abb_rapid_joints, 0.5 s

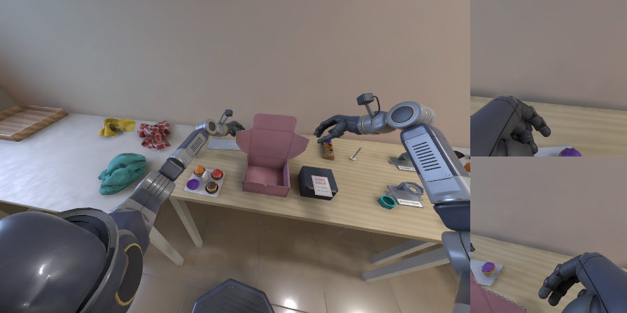R joints 33 77 -56 62 82 -68 23, 664 -133 215, -8 57 -82, 99 13 0, 26, tips 15 26 124, 23 67 125, 6 67 125, -10 40 66, -21 39 59. L joints 29 59 -48 48 71 -41 27, 752 177 89, 23 -74 -63, -95 -30 0, 34, tips 15 -13 124, 15 -80 125, 6 -44 74, -10 -41 66, -21 -39 59. Torso joints 514. Base. Camera 113 25 579, 68 22 -70, 31 -95 0
T_ROB_R: MoveAbsJ [33.5,76.9,-55.9,62.5,81.6,-67.6,23.3], vmax, fine, tool0;
T_ROB_R: g_MoveTo 25.6;
T_ROB_R: Set_thumb [15.1,26.2,124.0];
T_ROB_R: Set_index [23.3,66.8,125.2];
T_ROB_R: Set_middle [6.0,66.8,124.9];
T_ROB_R: Set_ring [-10.0,39.9,66.3];
T_ROB_R: Set_little [-21.4,39.1,59.2];
T_ROB_L: MoveAbsJ [28.5,59.4,-48.0,47.6,71.1,-41.4,27.4], vmax, fine, tool0;
T_ROB_L: g_MoveTo 34.4;
T_ROB_L: Set_thumb [14.6,-12.7,124.5];
T_ROB_L: Set_index [14.9,-80.4,125.4];
T_ROB_L: Set_middle [6.4,-43.7,73.8];
T_ROB_L: Set_ring [-9.5,-40.6,66.2];
T_ROB_L: Set_little [-21.0,-38.9,59.2];
Set_torso [514.4];
Set_base [0.0,0.0,0.0];

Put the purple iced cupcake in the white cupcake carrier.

T_ROB_R: MoveAbsJ [33.4,76.9,-55.9,62.3,81.6,-67.6,23.2], vmax, fine, tool0;
T_ROB_R: g_MoveTo 25.9;
T_ROB_R: Set_thumb [15.3,26.1,124.0];
T_ROB_R: Set_index [23.3,67.1,125.2];
T_ROB_R: Set_middle [6.0,66.2,124.9];
T_ROB_R: Set_ring [-10.3,40.2,66.3];
T_ROB_R: Set_little [-20.9,39.1,59.8];
T_ROB_L: MoveAbsJ [25.1,59.4,-47.3,43.2,71.6,-38.5,25.6], vmax, fine, tool0;
T_ROB_L: g_MoveTo 38.9;
T_ROB_L: Set_thumb [14.6,-9.7,124.5];
T_ROB_L: Set_index [14.9,-84.4,125.5];
T_ROB_L: Set_middle [6.4,-43.7,73.4];
T_ROB_L: Set_ring [-9.6,-40.3,65.5];
T_ROB_L: Set_little [-20.7,-39.5,58.8];
